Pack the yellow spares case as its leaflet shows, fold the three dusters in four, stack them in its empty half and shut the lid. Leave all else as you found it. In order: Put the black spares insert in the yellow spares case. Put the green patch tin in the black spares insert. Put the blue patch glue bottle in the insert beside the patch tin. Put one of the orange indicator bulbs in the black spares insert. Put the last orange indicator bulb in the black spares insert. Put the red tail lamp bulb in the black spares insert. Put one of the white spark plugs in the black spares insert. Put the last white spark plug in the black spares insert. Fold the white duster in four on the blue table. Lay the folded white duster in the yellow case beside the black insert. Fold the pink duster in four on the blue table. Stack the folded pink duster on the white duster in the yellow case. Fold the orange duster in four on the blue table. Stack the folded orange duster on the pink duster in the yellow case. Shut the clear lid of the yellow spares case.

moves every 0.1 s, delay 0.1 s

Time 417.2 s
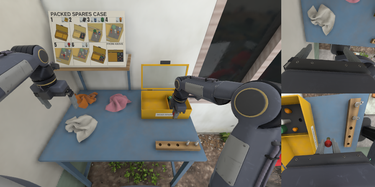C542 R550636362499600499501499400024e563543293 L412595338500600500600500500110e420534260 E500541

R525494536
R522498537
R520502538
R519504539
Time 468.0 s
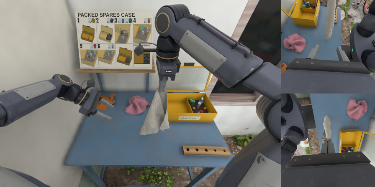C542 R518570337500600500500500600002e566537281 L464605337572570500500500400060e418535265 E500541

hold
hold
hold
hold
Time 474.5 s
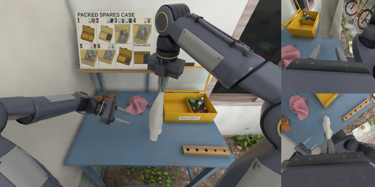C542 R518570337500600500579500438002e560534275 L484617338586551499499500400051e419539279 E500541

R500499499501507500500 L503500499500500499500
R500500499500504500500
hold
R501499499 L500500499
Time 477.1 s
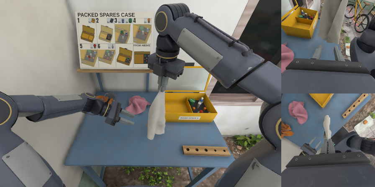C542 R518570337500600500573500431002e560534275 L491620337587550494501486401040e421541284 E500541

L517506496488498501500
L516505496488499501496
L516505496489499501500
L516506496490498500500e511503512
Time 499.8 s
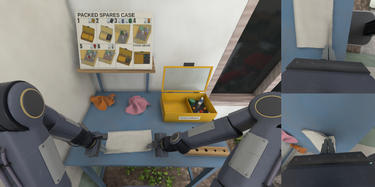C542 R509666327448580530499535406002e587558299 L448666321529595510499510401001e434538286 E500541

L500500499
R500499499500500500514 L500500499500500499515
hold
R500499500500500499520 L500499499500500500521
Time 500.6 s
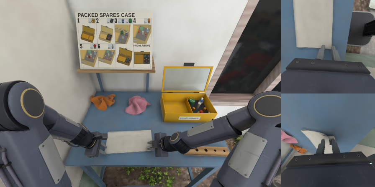C542 R510666327449580530499535406022e587557299 L448667321530595509500510401022e434538286 E500541

R500499496 L500499496
R500498494 L500499493
R500498493 L500499493
R501499493 L500499494
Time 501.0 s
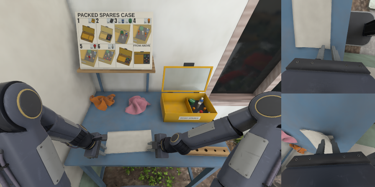C542 R510666325449580530499535406022e587557298 L448666319530595510500510401022e433538285 E500541

R501500493 L499498495
R501499493 L499498495
R500499493 L499499495
R501498494 L499498495
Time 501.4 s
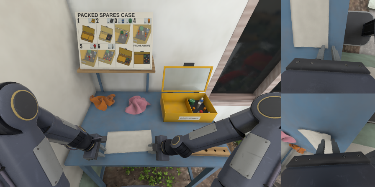C542 R510666322449580530499535406022e588557297 L447666317530595509500510401022e433537283 E500541

R502495495 L499495496
R503490496 L498491497
R504488497 L498490498
R504488497 L498489499
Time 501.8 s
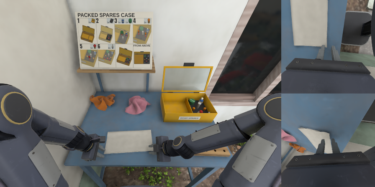C542 R511662321449580530499535406022e588553292 L447663316530595510500510401022e433535279 E500541

R503489497 L497490499
R503489497 L498490499
R502493498 L499494499
hold
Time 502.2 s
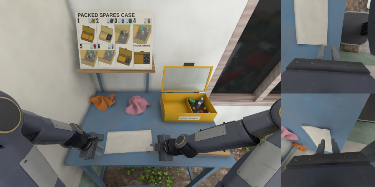C542 R512658320449580530499535406022e587548286 L446659316530595510500510401022e432534275 E500541

hold
L500499499
hold
hold
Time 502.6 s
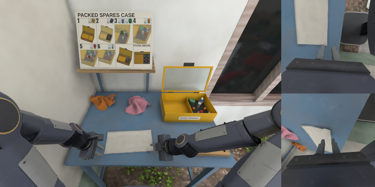C542 R512658320448580530499535406022e587548286 L446659316530595509500510401022e432534274 E500541

hold
hold
R501499500
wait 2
R500500499
hold
R500499500500498499500 L500498500
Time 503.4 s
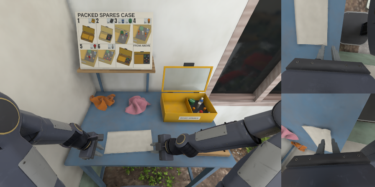C542 R513658320448580530499535406022e587548286 L446659316530595509500510401022e432534274 E500541

R500498501500496497500 L500494502499500500500
R500497503501493495504 L499490504498500500503
R500495505501490493500 L500487505498500500500e507498493
R500494506500488492506 L500485507498500500500e506497492
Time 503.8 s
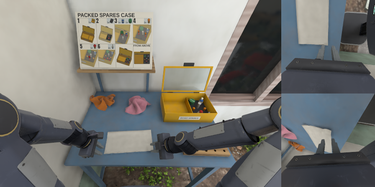C542 R513657321451583526509535407022e578543284 L445656317530595508500508400022e434533272 E500541

R500493507500488492500 L500484507498500500500e503498493
R501493507501488491508 L500483507498500500500e503498494
R501494506501488491500 L500484507498500500500
R501494506501488491503 L500484507498500500503
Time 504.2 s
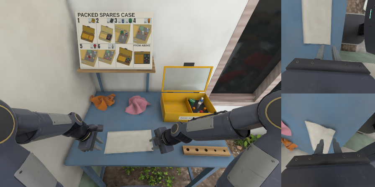C542 R513654325458589519531533411030e566537280 L446649321530595505500505400025e435532269 E500541

R501494507501488491500 L500484507497500500500
R501493507500488491500 L500483507
R502493508500488491500 L500484507498500500500
R501495507501488492503 L500484506498500500503
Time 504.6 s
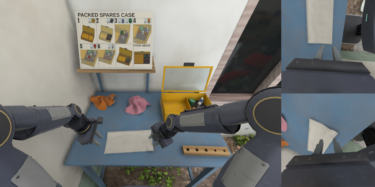C542 R513652328467594512551528419033e559535280 L445642324530595501500502400028e436531267 E500541

R499499505501486494500 L499485504
R498501503501486495500 L499486503
R499501503501486495500 L499486503
R499501503501486495500 L499487503
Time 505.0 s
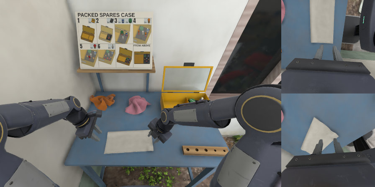C542 R513651330474596507569523432036e556536283 L445636326529596500500500400031e434531265 E500541

R498501504501485495500 L499486503
R498501503501485495503 L499486503500500500504
R499501503501486495500 L499486503
R499501504501486495504 L499486503500500500505
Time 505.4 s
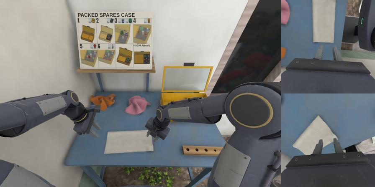C542 R512652332481598503584518449036e553537286 L444630328530596500500500400031e432531262 E500541

R499501504501486495500 L499486503e502499498
R499501504501485495500 L499486503e502499498
R499501504501485495500 L500486503
R499501504501486495500 L499486503
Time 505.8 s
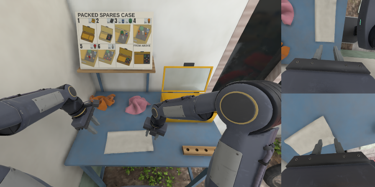C542 R512653334488599500595512470040e550539289 L444624330530596500500500400036e432531261 E500541

R499501504501486495503 L499486503
R499501504501486495500 L499487503500501500503
R499501504501486495500 L500486503
R499501503501488496500 L500488502500500500504
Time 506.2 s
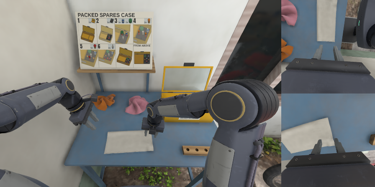C542 R511654336496600500599504491043e547540291 L443618332530596500499500400036e431531260 E500541

R499500502501491497500 L500491501
R500499501500495498500 L500494501
R501499500500498499500
hold
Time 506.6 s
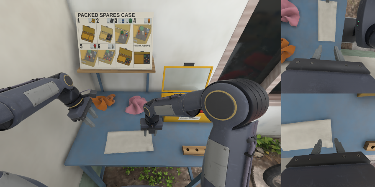C542 R511654338500600500600500503043e545541292 L443615333530596500499500400040e431531260 E500541

hold
hold
R500500499
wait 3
R500508500500500501500
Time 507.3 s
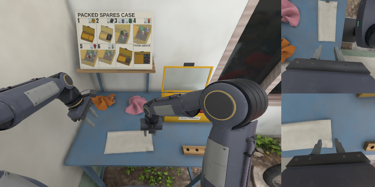C542 R511654337500600500600500503043e545541292 L443615333530596500499500400040e431531260 E500541

R500516500500500502500
R501519500500500503500
R501519500500500503497
R500519500500500503500
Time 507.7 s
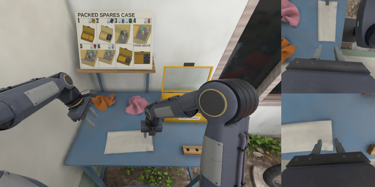C542 R511662338496600500600504503043e545544297 L443615333530596500499500400040e431531260 E500541

R500518499500500502500
R500513499
R500507500
R501505500
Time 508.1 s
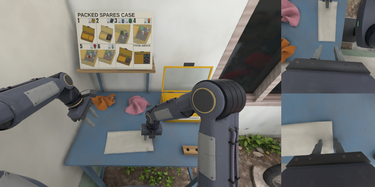C542 R511668338495600500600505503040e543547301 L443615333530596500499500400040e431531260 E500541

R501505499
hold
hold
hold
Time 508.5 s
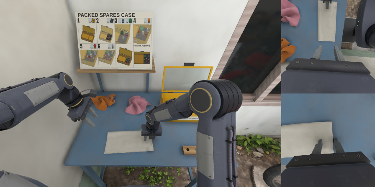C542 R511670338494600500600506503040e543547302 L443615333530595500499500400040e431531260 E500541

R500500499
R500502500
R500503500
R501503500500500501500
hold
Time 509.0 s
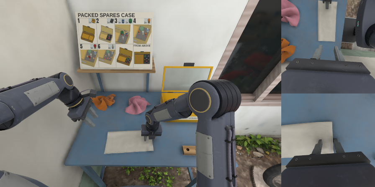C542 R511670338495600500600505503040e543548302 L443615333530595500499500400040e431531260 E500541

hold
R501502500
R501501500
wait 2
R499501500501500500495
R498501499501500500490
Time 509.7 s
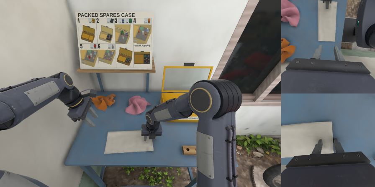C542 R511670338494600500600506502040e543548302 L443615333530596500499500400040e431531260 E500541

R497501499500500501500
R496501499500500501485
R496501499
R496501499500500501493
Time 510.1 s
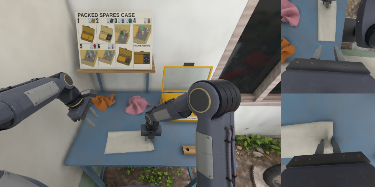C542 R510670338494600500600506502026e542548302 L443615333530596500499500400040e431531260 E500541

R496500499
R498501499500500500495
R497501499
R497501498500500500493
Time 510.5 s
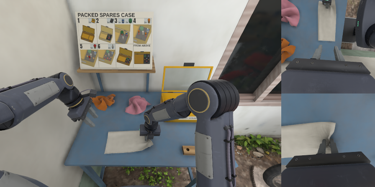C542 R508670338494600500600506502014e541548302 L443615333530596500499500400040e431531260 E500541

R497501498500500500493
R497501498
hold
hold
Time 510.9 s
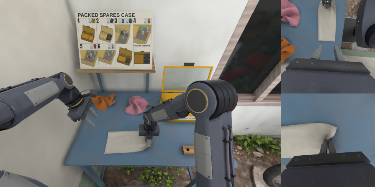C542 R507670338494600500600506502005e540548302 L443615333530596500499500400040e431531260 E500541

hold
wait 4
R499494499500500498500
R498486499500500497500
R498482499500500496495
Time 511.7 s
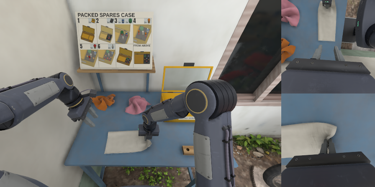C542 R507668338496600500600504502004e539547300 L443615333530596500499500400040e431531260 E500541

R499482499500500496500
R496483499500500496500
R493485499500500496500
R490484499501500496500
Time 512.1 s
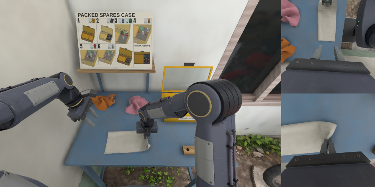C542 R505661338502600500600498502003e537544296 L443615333530596500499500400040e431531260 E500541

R490484498501500496500
R491485499500500495500
R491486499500500495500
R489487499
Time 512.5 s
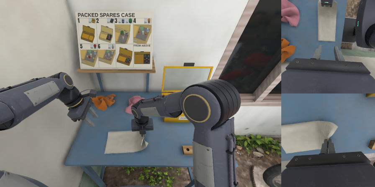C542 R501654338509600500600491502003e533543293 L443615333530596500499500400040e431531260 E500541

R488490498500500498500
R486491498
R486491498500500498500
R487491498
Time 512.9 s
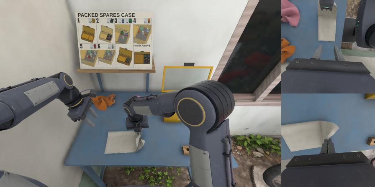C542 R495649337512599500599488502003e529543292 L443615333530596500499500400040e431531260 E500541

R487492499500500499500
R487492499500500499500
R487492498500499498500
R487494498501499498500
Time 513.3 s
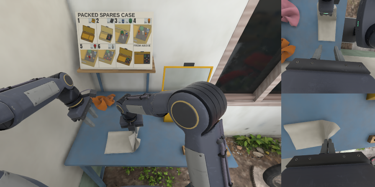C542 R489646337514599500599486502003e526543291 L443615333530595500499500400040e431531260 E500541

R488497498501500498500
R489499498500501498500
R489499499500500498500
R490499499
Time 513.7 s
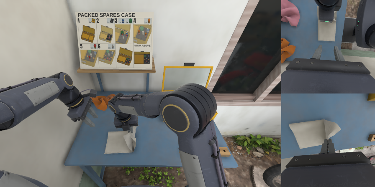C542 R483645337518598500598482502003e521545291 L443615333530595500499500400040e431531260 E500541

R490499498500500499500
R492499498500500499500
R495499499500500499500
hold
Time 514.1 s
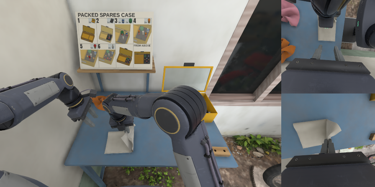C542 R479645336519598500598481503003e518547291 L443615333530595500499500400040e431531260 E500541

R500499499
hold
hold
hold
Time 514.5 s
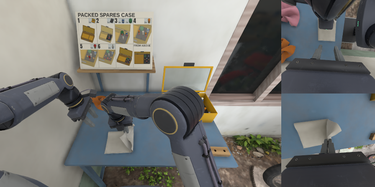C542 R478644336520598500598480502003e517547291 L443615333530595500499500400040e431531260 E500541

hold
R502499499
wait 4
L501491500
R500500499 L500482501
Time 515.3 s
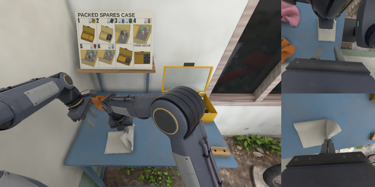C542 R479644336520598500598480502003e518546291 L443614333530595500499500400040e431531259 E500541

R499500499 L500472502
R498499499 L500465503
R498499499 L501462503
R499500499501500499500 L501462503
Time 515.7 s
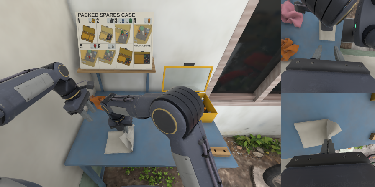C542 R478644336520598500598480502003e517547291 L443601334530595500499500400040e429531257 E500541

R499500499 L500463504e508499503
R499499499 L500462504e512499506
R499499499 L501462504
R497500499 L500464504
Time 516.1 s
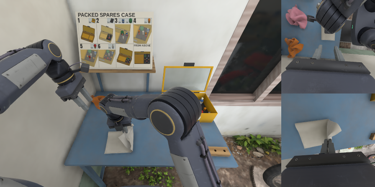C542 R477644337520598501598480502003e516547291 L442584337530596500499500400040e432531259 E500541

R494501499500500499500 L500472504
R491502498500500498500 L501479504
R490502498500500497500 L501482504
R490502498500500497500 L502483505
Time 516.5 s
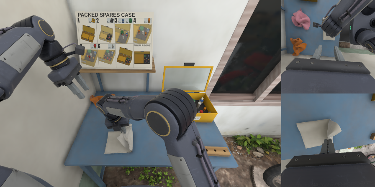C542 R474645336522597501597478502003e512550291 L442573339530596500499500400040e435531263 E500541

R490503499500500498500 L501483505
R489502499500500498500 L501483504
R489502499501500498500 L501483504
R490503498501500497500 L502484504
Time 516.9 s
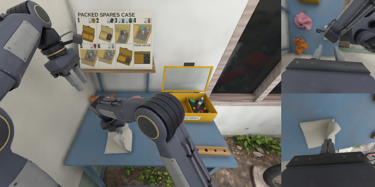C542 R468646336526597501596474502003e506553292 L442565341530596500499500400040e439531268 E500541

R492504499500500496500 L502490502
R492506499500500496500
R492507498500500496500
R492507498500500495500
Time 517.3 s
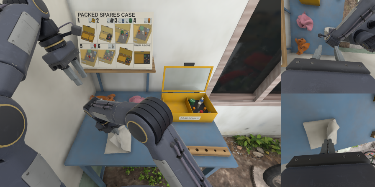C542 R464649336532595501595468502003e500558292 L442562343530595500499500400040e440532270 E500541

R492507499501500495500
R492508499501500496500
R492507498500500496500
R492507499500500496500
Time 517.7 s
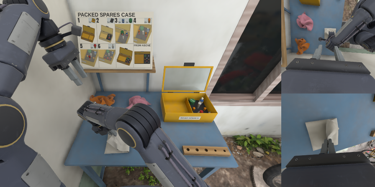C542 R460653336538592501592462502003e494565293 L442562343530595500499500400040e440532270 E500541

R493508499500500497500
R495509499500500497500
R496509498
R497509498501500498500
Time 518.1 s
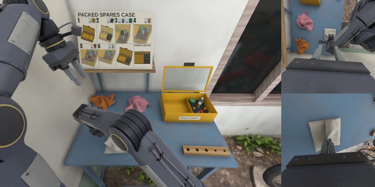C542 R457656335543590501590457502003e490571293 L442562343530595500499500400040e440532270 E500541

R497509499501500498500
R497508499500500497500
R498506499
R499504499500500499500
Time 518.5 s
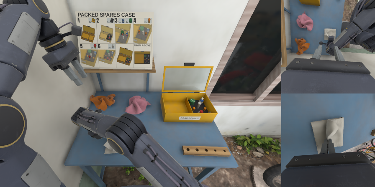C542 R455660335546589501589454502003e487575293 L442562343530595500499500400040e440532270 E500541

hold
hold
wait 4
L502499498
hold
